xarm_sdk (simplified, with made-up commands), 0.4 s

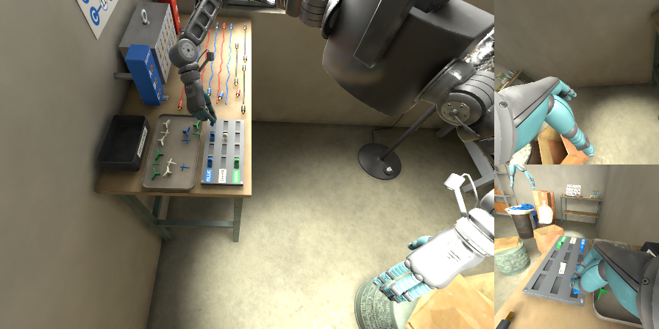R 452 -254 49, -31 37 -87, 72 70 4, 0, tips 16 40 124, 16 53 126, 7 44 63, -10 43 56. L 424 394 187, 0 0 -100, -100 0 0, 96, tips 15 12 123, 21 -106 124, 4 -106 125, -13 -107 122. Camera 731 234 700, -35 -36 -87, -78 62 5
right.set_servo_cartesian([452.4, -253.6, 48.7, 177.2, -28.9, 135.6])
right.set_gripper_position(0)
right.move_thumb(15.9, 39.8, 123.9)
right.move_index(16.4, 52.6, 125.8)
right.move_middle(6.6, 44.5, 63.1)
right.move_ring(-9.8, 43.3, 55.7)
left.set_servo_cartesian([423.5, 393.6, 186.9, 180.0, 0.0, -90.1])
left.set_gripper_position(850)
left.move_thumb(15.0, 12.0, 123.1)
left.move_index(21.1, -105.6, 124.2)
left.move_middle(4.0, -106.2, 125.3)
left.move_ring(-12.6, -106.9, 121.5)

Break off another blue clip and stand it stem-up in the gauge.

right.set_servo_cartesian([448.4, -251.8, 32.2, 176.8, -30.7, 139.5])
right.move_thumb(16.8, 48.1, 120.9)
right.move_index(17.9, 43.6, 122.6)
right.move_ring(-9.8, 43.4, 55.8)
left.set_servo_cartesian([423.6, 393.7, 186.9, 180.0, 0.0, -90.1])
